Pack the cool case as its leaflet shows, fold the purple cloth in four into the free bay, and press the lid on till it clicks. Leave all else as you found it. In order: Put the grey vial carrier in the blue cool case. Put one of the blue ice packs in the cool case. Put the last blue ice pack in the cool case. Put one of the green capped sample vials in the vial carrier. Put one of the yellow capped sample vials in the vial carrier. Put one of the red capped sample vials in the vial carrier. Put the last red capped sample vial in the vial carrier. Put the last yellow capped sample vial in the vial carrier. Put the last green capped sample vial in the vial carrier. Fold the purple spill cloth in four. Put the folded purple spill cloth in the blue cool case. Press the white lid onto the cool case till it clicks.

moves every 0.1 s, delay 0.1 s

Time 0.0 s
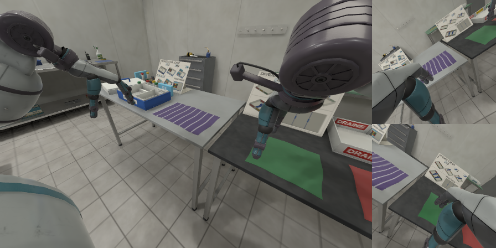C534 R556558320501600499562500578119t521486652i530630654m506630655e633509232 L431552358500600500437500422119t521514652i530370654m506370654e341573294 E539534

hold
R500498500 L500498500
R500494500e501508503 L500495500e503500503
R500489500e501512505 L500490500e504497505
R500484500e500509506 L500484500e504492505
R500480500e499502504 L500480499500500500500e504487505
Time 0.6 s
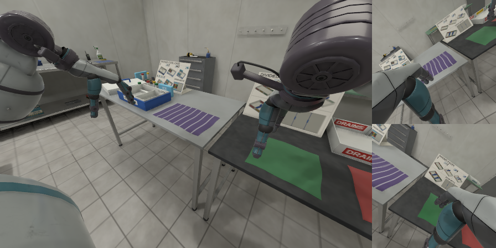C534 R556558321501600500562500578119t521486652i530630654m506630655e634514234 L431552359500600500437500422119t521514652i530370654m506370654e343574295 E539534

R500474500e498495503 L500475499e504482506
R500472499e497494503 L500472499e504480508
R500470500501500499500e497492503 L500469500e504477509
R500471500e497489503 L500470501e503477507
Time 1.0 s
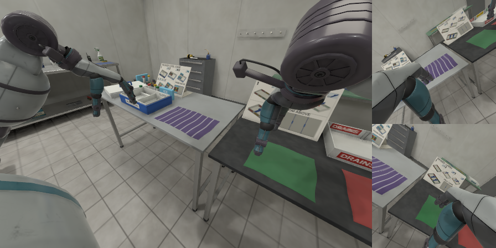C534 R558557322501600499562500578119t521486652i530630654m506630655e635522237 L432551360500600500438500422119t521514652i530370654m506370654e346577300 E539534

R500475500e497487502 L500475501e502479504
R500475500e497486501 L500475500e502479504
R500475500e497486501 L500475500e502479503
R500474500e497484501 L500474500e502479503
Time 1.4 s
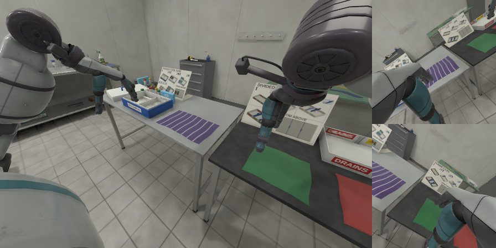C534 R559556324501600500562499578119t521486652i530630654m506630655e635526239 L434550362500600500438500422119t521514652i530370654m506370654e348576304 E539534

R500476500e497484500 L500476500e501479502
R500475500e497484500 L501476500501500500500e501479502
R500477500e497484500 L500477500e501480501
R500477500e497484499 L500477499e502480502
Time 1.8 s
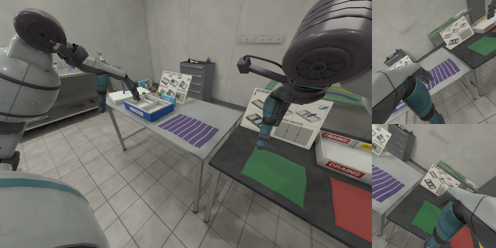C534 R560555326501600500562499578119t521486652i530630654m506630655e635531241 L435550364500600501438501422119t521514652i530370654m506370654e350579307 E539534

R500476500e496483499 L500476499e502480502
R500476500e496483498 L500476500e501479501
R500475500e496482497 L500475500500500499500e501478501
R500477499e496483497 L500477500e501479500
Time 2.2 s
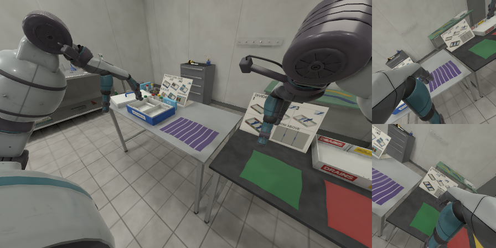C534 R563556329501600500562499578119t521486652i530630654m506630655e636534243 L437550367500600501438501422119t521514652i530370654m506370654e353581311 E539534

R500477499e495484497 L500477500e501479501
R500479500e495485497 L500479500e501480500
R500479501e494486496 L500479500e501480500
R500480500e493487496 L500480500e501480500
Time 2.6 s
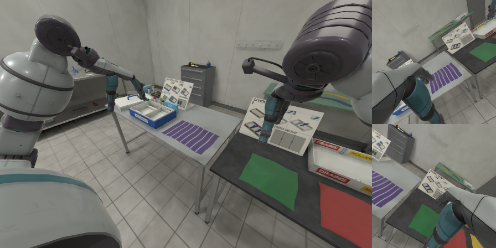C534 R565557332501600500562499578119t521486652i530630654m506630655e636538245 L440552370501600501438501422119t521514652i530370654m506370654e356583315 E539534

R500481500e493489495 L501481500e501480500
R500487500e492493494 L501486500500500501500e501484498
R500493501e492498494 L501491501e502488497
R501500501500500501500e494507497 L501497501499500501500e502495499
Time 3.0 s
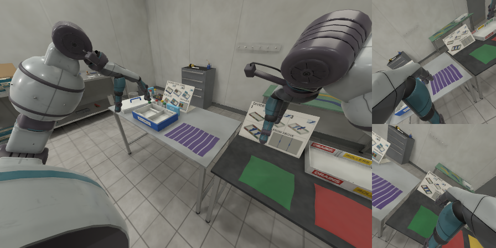C534 R569561337501600500562499578119t521486652i530630654m506630655e637544248 L444555375500600501438501422119t521514652i530370654m506370654e360586319 E539534

R501505501499500501500e497511501 L501502501
hold
hold
L499498499
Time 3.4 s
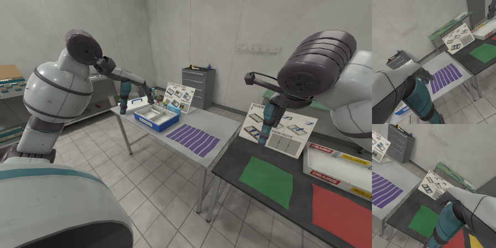C534 R571565339500600499562501578119t521486652i530630654m506630655e637551249 L446559377499600500438499422119t521514652i530370654m506370654e362588321 E539534

hold
R502500496t500502501i500498501m500498500e503496496 L500500499t500498501i500502501m500502500
R508505489t500505501i500494501m500494500e511486482 L503505500t500495501i500506501m500506500e498501496
R515510479t500508501i500492501m500491500e519475465 L505510499t500492501i500508501m500509500e494500492
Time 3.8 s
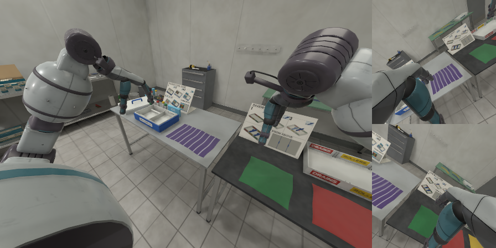C534 R571565339500600499562500578119t521487652i530629654m506630655e638550249 L446558377499600500438500422119t521514652i530370654m506370654e363588321 E539534

R522514468t500510501i500491500m500490500e524467449 L507513497t500490501i500509500m500510500e492500489
R527518459t500510500i500491500m500490500e525480442 L509517495t500490500i500509500m500510500e495504490
R529520456t500511500i500490500m500489500e522498440 L511520495t500490500i500510500m500511500e498510491
R530522456t500510500i500490500m500489500e519512440 L512524497t500490500i500510500m500511500e500513491
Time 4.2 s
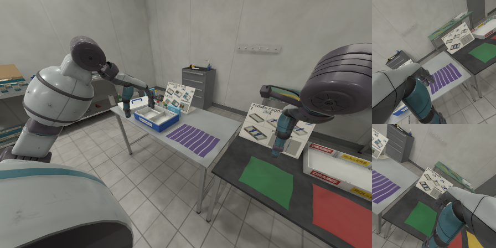C534 R579571328501600500562500578098t522499654i530617655m506618654e647540231 L448564376499600500438500422098t522501654i530383655m506382654e360589317 E539534

R531522458t500511500i500490500m500489500e516514439 L513526498t500489500i500510500m500511500e500513491
R530522458t500511500i500490500m500490500e513515437 L513527497t500489500i500510500m500511500e500513491
R530521457t500509500i500496500m500495500e509513436 L513526496t500490500i500511500m500511500e500513491
R529520456t500502500i500496500m500495500e505511433 L512526496t500490500i500511500m500510500e500512490
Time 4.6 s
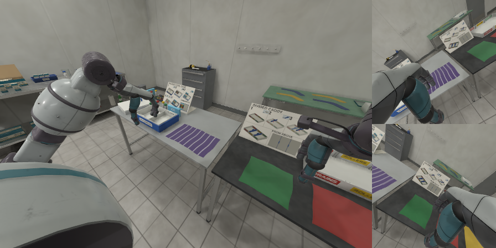C534 R591580310500600500562500578070t522512653i530603655m506604654e653546206 L453574375499600500438499422071t522488653i530396655m506397654e360593314 E539534

R530523456500500500500t500502500i500496500e502514431 L512527496t500491500i500511500m500510500e500512490
R530521457t500502500m500498500e497514430 L513526496t500491500i500506500m500506500e500511491
R530523458t500499500i500499500 L513527496t500491500i500506500m500505500e500510491
R530522458t500499500i500499500 L513526496t500497500i500504500m500505500e500510491
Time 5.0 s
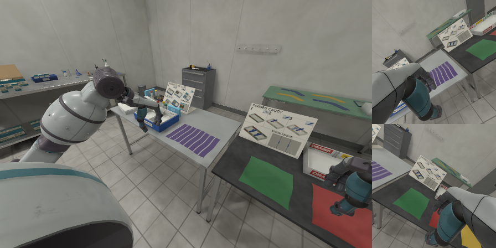C534 R603589293500600500562500579061t522517653i530598655m506599655e655551179 L458585374500600500438500422046t522476653i530410655m506409654e361598310 E539534

R530521457t500501500m500499500 L513527496500500499500t500497500e500509491
R530522456 L513527496t500497499i500504499
R529522457 L513527496t499500500i500501500
R530521458 L513526497t500499500i500499500
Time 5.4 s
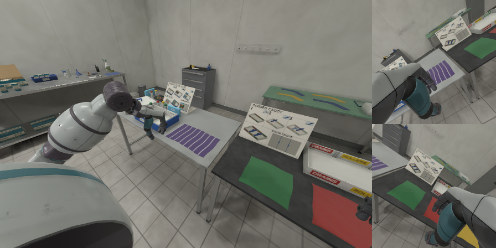C534 R615598275500600500562500579060t522517653i530598655m506598655e649552149 L464596372500600500438500422036t522471653i530414655m506414654e360601307 E539534

R530522458 L513527497i500499500
R530522457 L513526497
R530522457 L512525496
R530521458 L510522497
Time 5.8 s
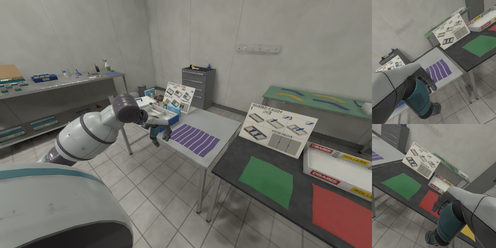C534 R626605260500600500562500579060t522518653i530598655m506598655e637548124 L468606371500600500438500422036t521470653i530414654m506414654e361604304 E539534

R528520460 L509519498
R525518464e470487465 L508515498
R521514471 L506513498
R514510480 L504509499
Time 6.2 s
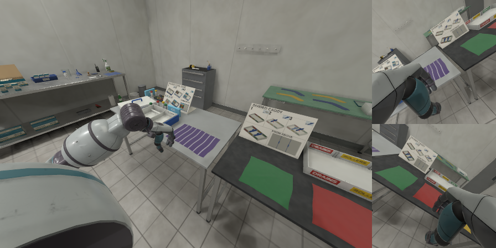C534 R639615242500600500562500578060t522518653i530598655m506598655e624541107 L473615370500600500438500422035t521470653i530414654m506414654e361606303 E539534

R507506490i500501500 L502505500
hold
hold
hold
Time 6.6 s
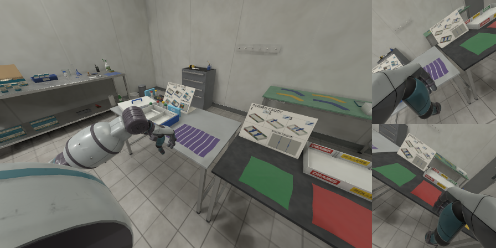C534 R643618237500600500562500578060t522518653i530598655m506598655e619539103 L474617369500600500438500422035t521470653i530414654m506414654e362607303 E539534

R500499500
hold
B500501500
B500503499
B499504499
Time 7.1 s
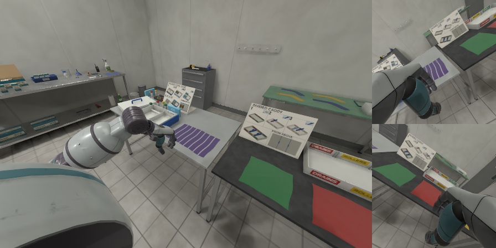C534 R643617237500600500562500578060t522518653i530598655m506598655e619539103 L474617369500600500438500422035t521470653i530414654m506414654e362607303 E539534

B499505499
B499506499
B499508498
B499509497
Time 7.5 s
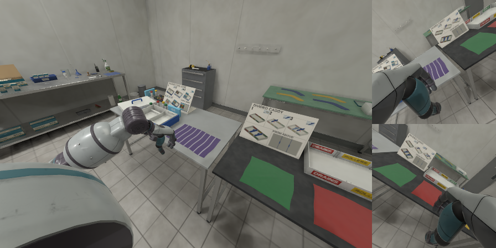C534 R643617237500600500562500578060t522518653i530598655m506598655e619539103 L474617369500600500438500422035t521470653i530414654m506414654e361607303 E539534

B499510497
B499511497
R500500500 B499513497
B498514497
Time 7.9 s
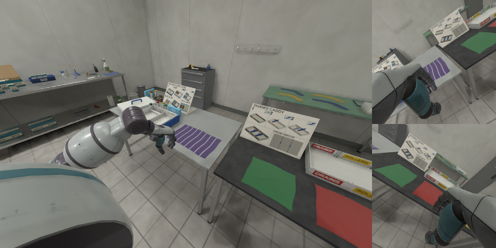C534 R643617237500600500562500578060t522518653i530598655m506598655e619539102 L474617369500600500438500422035t521470653i530414654m506414654e362607303 E539534

B498515496
B498516496
B498517495
B498518496
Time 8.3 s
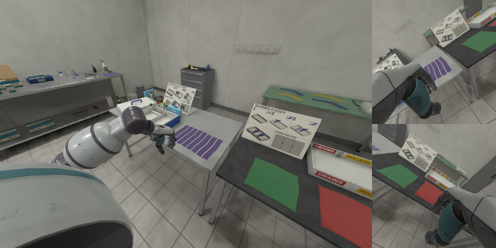C534 R643617237500600500562500578060t522518653i530598655m506598655e619539103 L474617369500600500438500422035t521470653i530414654m506414654e361607303 E539534

B498520495
B498521495
B497522494
B497523494
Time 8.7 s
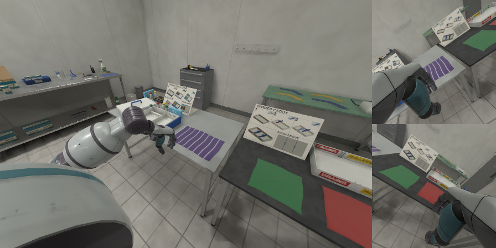C534 R643618237500600500562500578060t522518653i530598655m506598655e619539103 L474617369500600500438500422035t521470653i530414654m506414654e361607303 E539534

B497524494
B497525494
B497526493
B497527493
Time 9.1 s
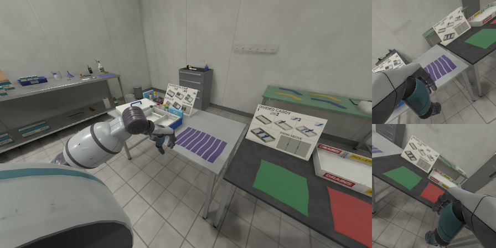C534 R643617237500600500562500578060t522518653i530598655m506598655e619539103 L474617369500600500438500422035t521470653i530414654m506414654e362607303 E539534

B497528493
B496529493
B496530492
B496531492
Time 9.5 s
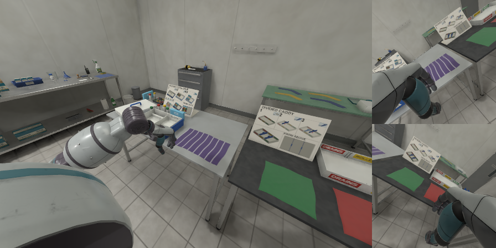C534 R643618237500600500562500578060t522518653i530598655m506598655e619539102 L474617369500600500438500422035t521470653i530414654m506414654e362607303 E539534

B497532492
B497533492
B496534491
B496535491
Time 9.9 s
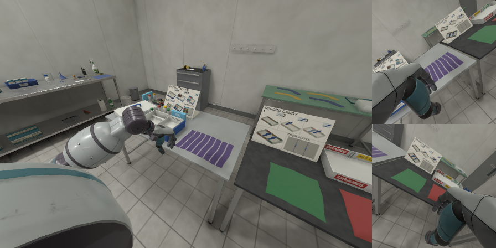C534 R643617237500600500562500578060t522518653i530598655m506598655e620539103 L474617369500600500438500422035t521470653i530414654m506414654e362607303 E539534

B496536491
B496536491
B495537491
B496538490
